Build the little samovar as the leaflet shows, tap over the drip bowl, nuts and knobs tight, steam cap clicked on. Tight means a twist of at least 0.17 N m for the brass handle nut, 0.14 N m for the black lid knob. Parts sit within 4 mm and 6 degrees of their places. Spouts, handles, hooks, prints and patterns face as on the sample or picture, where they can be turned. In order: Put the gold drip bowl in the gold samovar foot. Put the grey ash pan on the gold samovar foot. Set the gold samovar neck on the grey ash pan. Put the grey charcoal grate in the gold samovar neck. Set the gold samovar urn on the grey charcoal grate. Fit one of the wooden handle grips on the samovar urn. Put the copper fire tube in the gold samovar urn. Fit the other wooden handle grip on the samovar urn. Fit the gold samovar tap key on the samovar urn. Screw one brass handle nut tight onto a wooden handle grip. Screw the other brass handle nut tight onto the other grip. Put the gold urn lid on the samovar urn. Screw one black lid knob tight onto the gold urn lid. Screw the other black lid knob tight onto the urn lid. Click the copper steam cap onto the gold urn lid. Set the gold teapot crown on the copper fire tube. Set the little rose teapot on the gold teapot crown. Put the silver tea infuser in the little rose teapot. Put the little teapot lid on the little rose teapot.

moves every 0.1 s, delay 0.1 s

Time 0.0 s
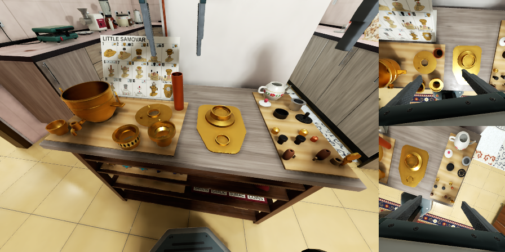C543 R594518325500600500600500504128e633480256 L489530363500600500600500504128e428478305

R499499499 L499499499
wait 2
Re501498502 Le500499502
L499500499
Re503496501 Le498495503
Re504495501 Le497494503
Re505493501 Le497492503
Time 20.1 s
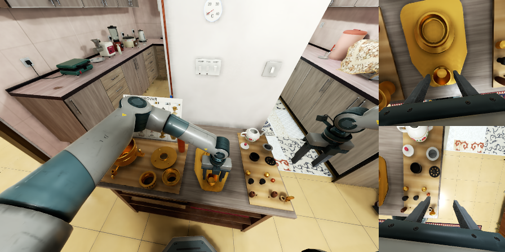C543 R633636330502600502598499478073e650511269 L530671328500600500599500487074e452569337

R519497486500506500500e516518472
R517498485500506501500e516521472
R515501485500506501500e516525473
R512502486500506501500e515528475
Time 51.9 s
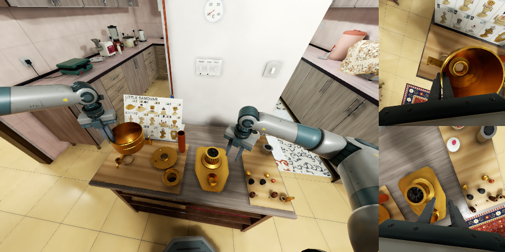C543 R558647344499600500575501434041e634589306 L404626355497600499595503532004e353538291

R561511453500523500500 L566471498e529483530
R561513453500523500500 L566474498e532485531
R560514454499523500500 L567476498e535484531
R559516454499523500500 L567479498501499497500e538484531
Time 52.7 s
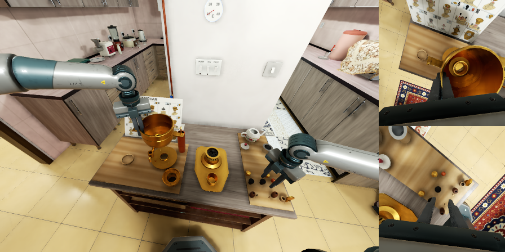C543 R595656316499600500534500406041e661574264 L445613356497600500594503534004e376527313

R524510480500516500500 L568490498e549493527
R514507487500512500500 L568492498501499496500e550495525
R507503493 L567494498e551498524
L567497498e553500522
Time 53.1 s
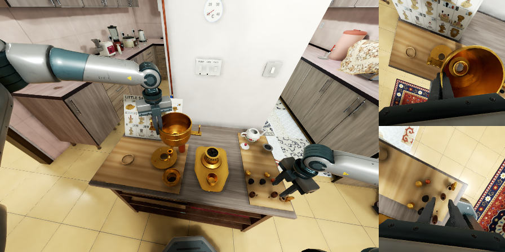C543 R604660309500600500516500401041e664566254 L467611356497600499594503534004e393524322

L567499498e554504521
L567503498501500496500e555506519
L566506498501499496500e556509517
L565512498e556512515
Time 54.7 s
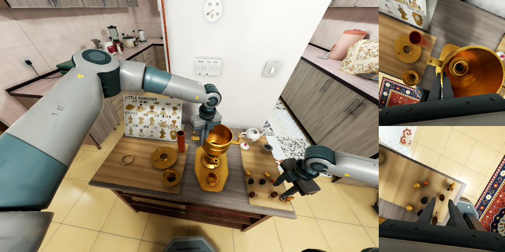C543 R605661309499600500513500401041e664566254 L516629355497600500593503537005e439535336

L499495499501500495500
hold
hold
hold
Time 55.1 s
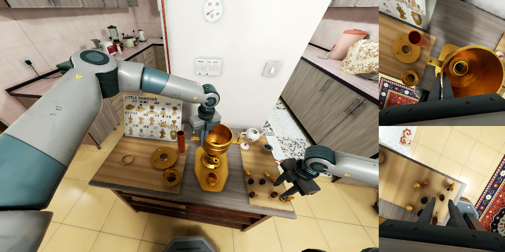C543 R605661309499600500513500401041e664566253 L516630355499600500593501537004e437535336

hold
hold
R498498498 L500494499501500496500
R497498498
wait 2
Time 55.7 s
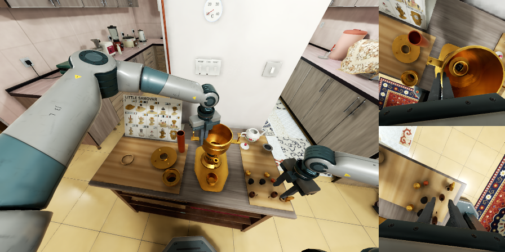C543 R604660309499600500513500401041e664566254 L516629355500600500593500537004e437535336

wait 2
L500496498
L499498497
L499500496
L499501497
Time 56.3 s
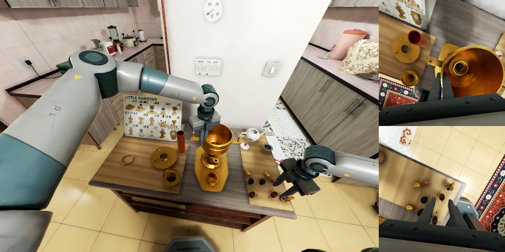C543 R604660309499600500513500401041e664566254 L516630355500600500593500537004e437535336

L499501498501499497500
L500502499
L500502499
L500502498
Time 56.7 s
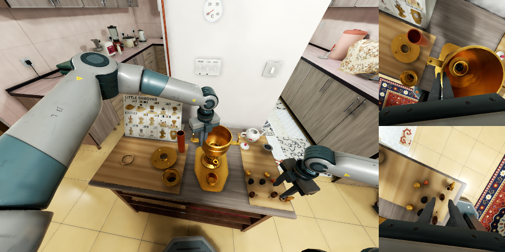C543 R604660309499600500513500401041e664566254 L515632355500600500593500538004e437536336

L500502498501500496500
L500502498
L500502499
L500501499
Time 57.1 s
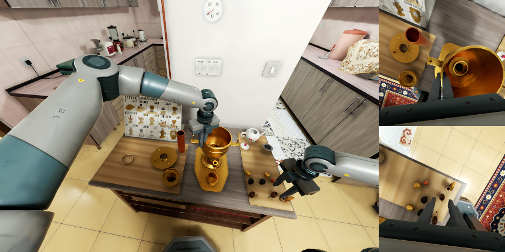C543 R604660309499600500513500401041e664566254 L515634354500600500593500538004e436538337

L500501499
L500501499
L500502499
L500502499
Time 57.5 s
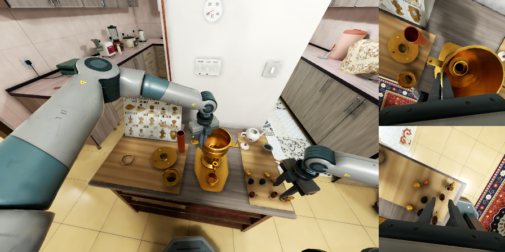C543 R604660309499600500513500401041e664566254 L515637355500600500593500538004e437539337

L500502499
L500502499
L500502499
L500502499
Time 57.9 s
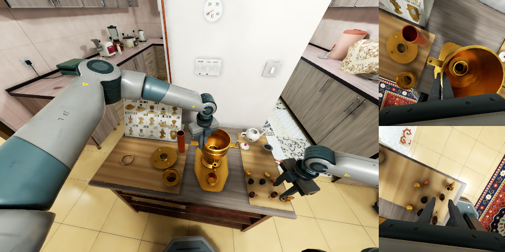C543 R604660309499600500513500401041e664566254 L515639355500600500593500538004e437541337

L500501499
hold
hold
L499495499501500497500
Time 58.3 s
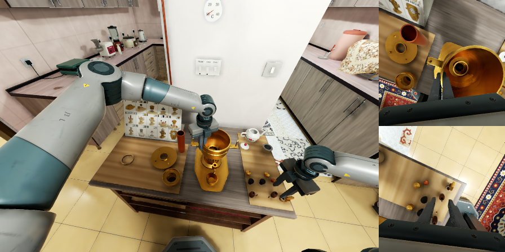C543 R604660309500600500513500401041e664566254 L516640355501600500593499538004e437542338

hold
hold
L500495499
hold
hold
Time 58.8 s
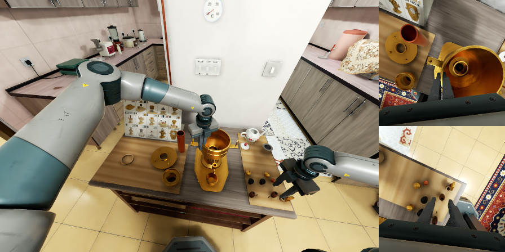C543 R604661309499600500513500401041e664566254 L515640355501600500593499538004e436542337

L500499499500500501526
hold
hold
hold
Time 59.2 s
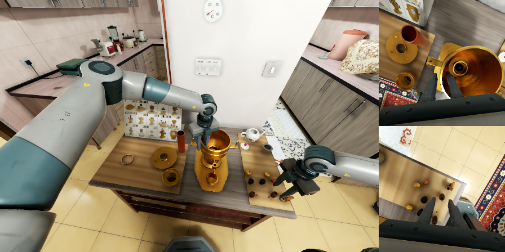C543 R604660309500600500513500401041e664566254 L516639355500600500593500538030e438542338

hold
hold
hold
hold
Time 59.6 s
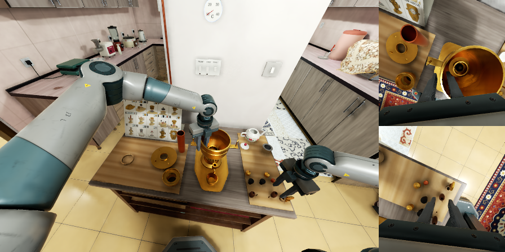C543 R604661309500600500513500401041e664566254 L516640355500600500593500538030e438542338

hold
hold
hold
L498499498
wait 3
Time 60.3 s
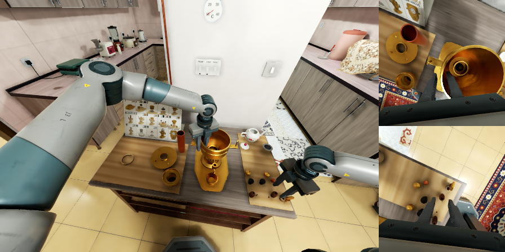C543 R604660309499600500513500401041e664566254 L515640355500600500593500538030e437542338

R499509499 L499486499
R500520499 L499472499
R500528499 L498457500
R500530499 L496450502
R499525499 L489452508500501500500
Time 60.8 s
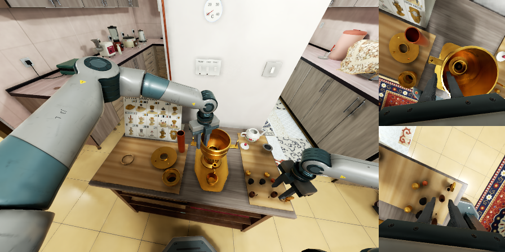C543 R604665309499600500513500401041e663568255 L515633355500600500593500538030e436538337

R499519498 L481461514500503500540
R499511499 L468475525500505500500
L458489534500506500500
L451503541500507500500e470510499
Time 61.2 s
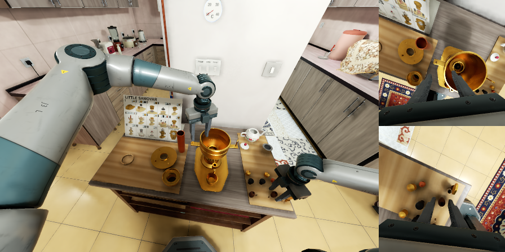C543 R604673309499600500513500401041e662572257 L511620359500600500594500535071e431532336

R499499499500500499460 L448513543500507500500e470515499
L452518539500507500500
L459520533500507500500
L469519525500506500500
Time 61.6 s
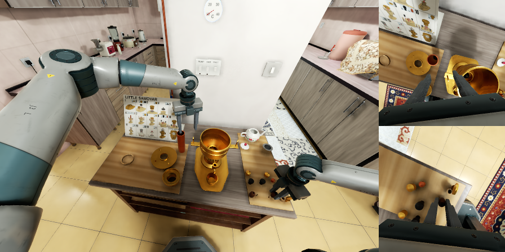C543 R604673309500600500513500401021e663572257 L496623372500600500596500528070e421535335

L477516518500505500500
L486511509
L493505504501502500500
hold
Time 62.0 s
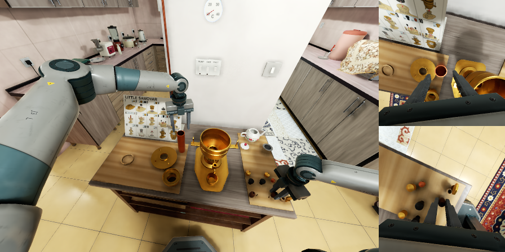C543 R605673309500600500513500401021e663572257 L487629379501600499598500522070e417540335

hold
hold
R499486500 L499508500
R498472501 L498517500500501501500
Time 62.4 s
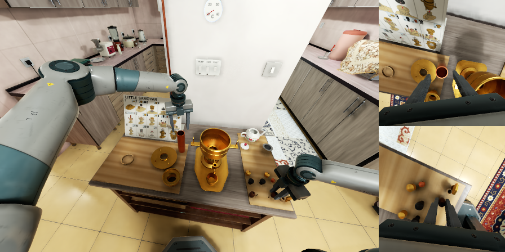C543 R605673309500600500513500401021e663572257 L487629380500600500598500521070e416540335

R494458506500497500500 L498527500
R487450514500495500500 L499531499
R479446524500492500500 L499531499
R472443534500490500500 L499528499
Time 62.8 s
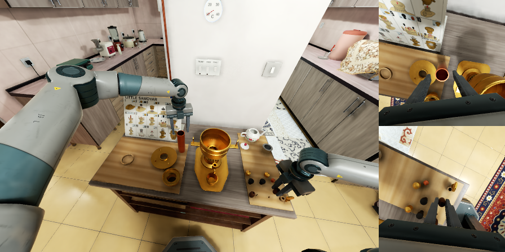C543 R603663311500600500515500401021e663569256 L486636380500600500598500521070e418545336

R466444541500488500500 L499522499
R462445545500487500500 L499515499
R460448548500486500500e473517565 L499509499
R460449549500486500500e469511568
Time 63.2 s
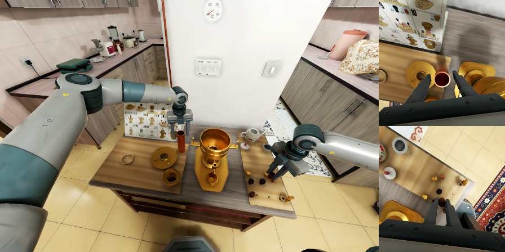C543 R594645323500600500527500404021e659574269 L486644380499600500598501521070e418550336

R459451551500486500500
R458453551501486500500 L499499498501500500460
R457457552501486500500e460490566 L499499498500500500460
R457461551501486500500e461478561 L499499499500500500460
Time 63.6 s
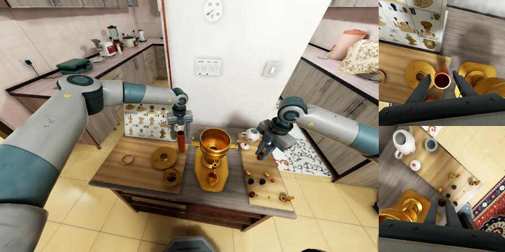C543 R581630339500600500541500409021e649577290 L487645380499600500598501521059e419550336

R461467547501487499500e463471554 L499499499500500500490
R465475542501488499500e467474544 L499499499500500500490
R473488531501489500500e475477531 L499499498500500500490
R482498521501491500500
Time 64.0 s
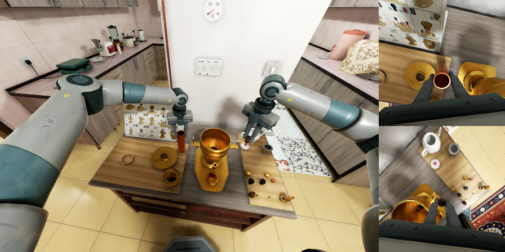C543 R569619354500600500554500416021e637569308 L487645380500600500598500521047e419550336

R490503511
hold
hold
hold
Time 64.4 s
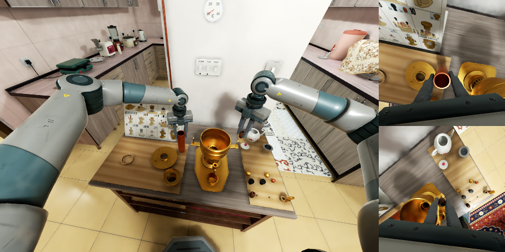C543 R564619360500600500561500421021e633566312 L487645380499600500598500521047e419550336

hold
R498500498
R497501498
R496502497
R495503497
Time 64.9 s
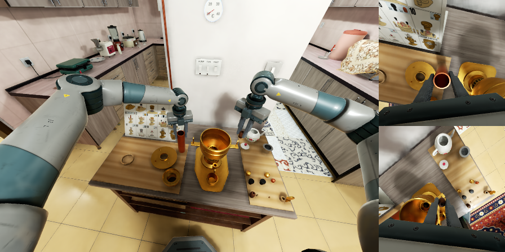C543 R564619360500600501561500421021e633566312 L487645380500600500598500521047e419550336

R495504497
R495505497499499500500
R496505497
R497505497
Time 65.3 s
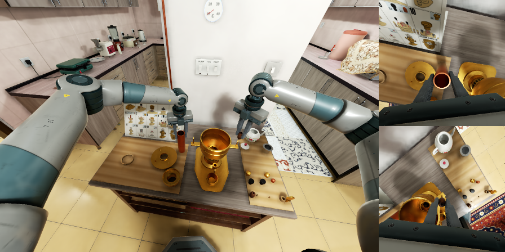C543 R563621360500600500561500421021e633567313 L487645380500600500598500521047e419550336

R498506497500500500500
R498506498
R499506498
R499506499
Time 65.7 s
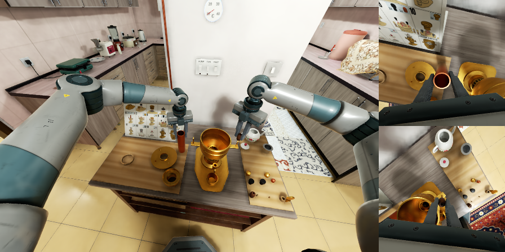C543 R562623359500600500561500421021e632568313 L487645380500600500598500521047e419550336

R499506499
R499506499
R499505499
R499505499
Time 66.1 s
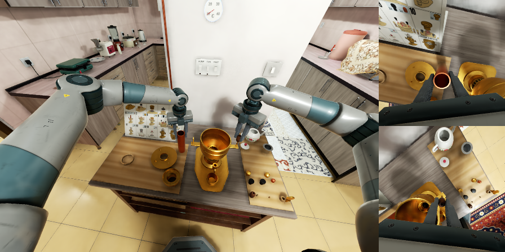C543 R562625359500600500561500421021e632569313 L487645380500600500598500521047e419550336

R499505499
R499506499
R499506499 L499499499
R499506499
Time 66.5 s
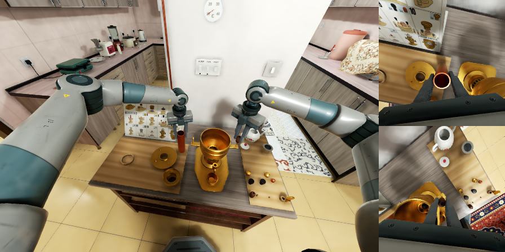C543 R562627359500600500561500421021e632570313 L487645380500600500598500521047e419550336

R499506499
R499506499
R499506499
R499506499
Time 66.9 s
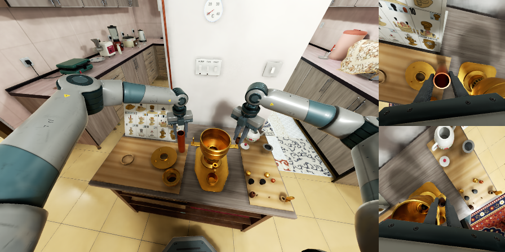C543 R562630359500600500561500421021e633571312 L487645380499600500598500521047e419550336

R499506498
R499506498
R499506498
R499506499
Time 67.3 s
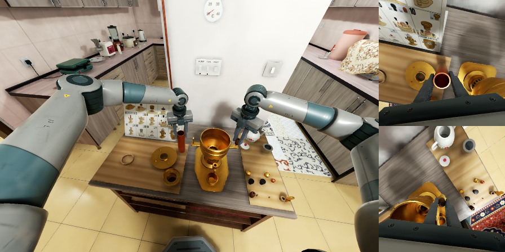C543 R562632359500600500561500421021e633572312 L487645380500600500598500521047e419550336

R499506499
R499506499
R499505499
R499505499
